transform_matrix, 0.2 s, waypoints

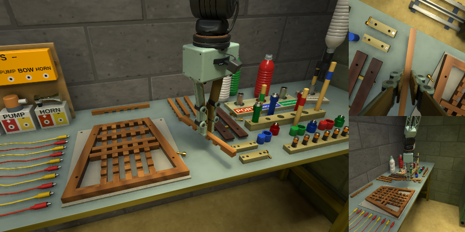R 633 -585 88, 1 -1 -100, -30 95 -1, 15. Base. Camera 152 -356 429, 84 -23 -50, -27 -96 -2
matrix: -0.952 -0.305 0.006 0.633 -0.305 0.952 -0.009 -0.585 -0.003 -0.010 -1.000 0.088; gripper: 0.015
base: 0.000 0.000 0.000

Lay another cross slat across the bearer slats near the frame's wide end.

matrix: -0.891 -0.455 0.006 0.631 -0.455 0.891 0.002 -0.552 -0.007 -0.001 -1.000 0.087; gripper: 0.000
